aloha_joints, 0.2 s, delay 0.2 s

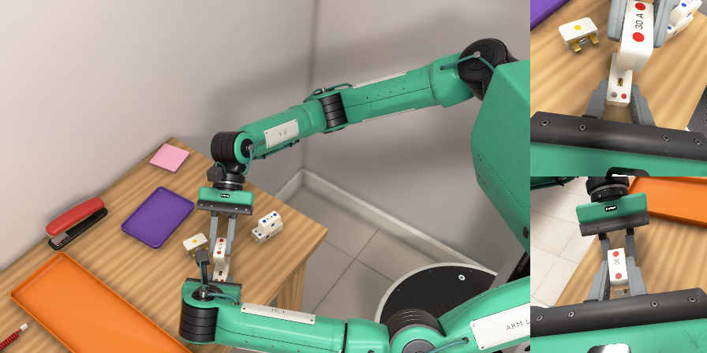R joints 48 32 -38 90 -100 65 -33, 707 -113 91, 32 74 -59, 92 -40 0, 21. L joints 67 -3 -48 34 -88 88 -88, 720 -85 16, -30 -71 -64, -92 40 -1, 30. Torso joints 549. Camera 819 554 1068, -20 -64 -75, -96 28 1
[1.162, -0.047, -0.840, 0.586, -1.535, 1.530, -1.529, 0.27, 0.841, 0.552, -0.660, 1.573, -1.743, 1.142, -0.577, 0.19, 0.549]

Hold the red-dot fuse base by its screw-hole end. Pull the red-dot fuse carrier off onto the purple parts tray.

[1.162, -0.047, -0.841, 0.583, -1.535, 1.530, -1.530, 0.51, 0.855, 0.590, -0.650, 1.579, -1.788, 1.117, -0.566, 0.09, 0.549]
